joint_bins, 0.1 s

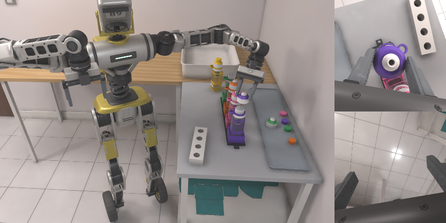R joints 133 52 -102 114 -58 99 -118, 349 -204 365, 0 0 -100, 0 100 0, 110. L joints 61 89 -55 92 -64 80 -57, 414 436 240, 26 -44 -86, -86 -51 0, 49. Torso joints 472. Base. Camera 1237 -276 903, -75 32 -58, 40 92 -2

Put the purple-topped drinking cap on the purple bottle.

128 128 128 128 128 128 128 255 129 125 128 127 126 130 127 95 128 128 128 128
